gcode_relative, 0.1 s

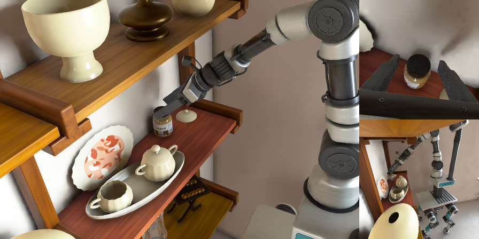R 583 -20 1160, 75 15 -64, 20 -98 0, 82. Camera 12 817 1826, 42 -70 -58, -87 -48 -6

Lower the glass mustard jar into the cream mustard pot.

G91 G1 X0.6 Y0.6 Z-3.4
